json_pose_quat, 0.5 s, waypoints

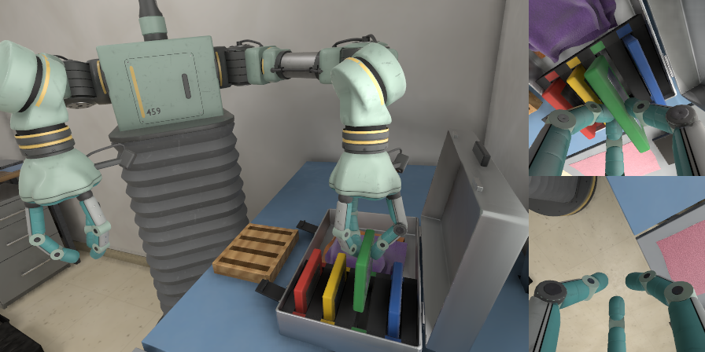R 493 -154 976, 0 0 -100, 98 -17 0, 22, tips 0 -19 146, 16 10 147, -17 9 147. L 612 237 929, 8 -8 -99, 66 75 0, 8, tips 0 17 146, 6 -7 143, -6 -7 143. Base. Camera 943 16 1204, -91 23 -35, 29 95 -11
{"right": {"position": [0.493, -0.154, 0.976], "rotation": [0.000, -0.766, -0.643, 0.002], "gripper": 0.022, "thumb": [0.000, -0.019, 0.146], "index": [0.016, 0.010, 0.147], "middle": [-0.017, 0.009, 0.147]}, "left": {"position": [0.612, 0.237, 0.929], "rotation": [0.053, 0.353, 0.934, -0.022], "gripper": 0.008, "thumb": [0.000, 0.017, 0.146], "index": [0.006, -0.007, 0.143], "middle": [-0.006, -0.007, 0.143]}, "base": [0.000, 0.000, 0.000]}

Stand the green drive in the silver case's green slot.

{"right": {"position": [0.493, -0.155, 0.976], "thumb": [0.000, -0.020, 0.147], "index": [0.017, 0.010, 0.147], "middle": [-0.017, 0.010, 0.147]}, "left": {"position": [0.613, 0.235, 0.920], "rotation": [0.062, 0.354, 0.933, -0.006], "gripper": 0.000, "thumb": [0.000, -0.003, 0.135], "index": [-0.010, 0.006, 0.130], "middle": [0.011, 0.007, 0.129]}}
